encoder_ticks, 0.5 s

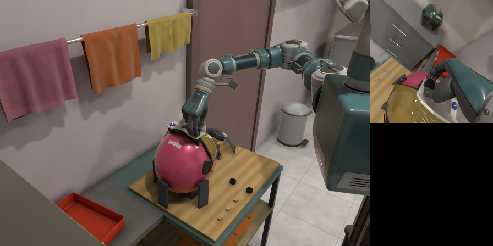R joints 78 83 -84 111 113 -57 -49, 440 -271 1083, 1 0 -100, 38 93 0, 21, tips 16 29 124, 24 65 125, 6 66 125, -10 43 56, -22 42 51. Torso joints 822. Base. Camera 308 642 1639, 17 -85 -50, -98 -19 0
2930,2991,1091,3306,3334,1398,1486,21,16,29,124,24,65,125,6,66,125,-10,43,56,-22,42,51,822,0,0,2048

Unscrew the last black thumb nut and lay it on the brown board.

3026,2780,1013,3082,3454,982,873,5,14,42,120,23,59,124,6,59,122,-10,44,55,-21,42,51,818,0,0,2048
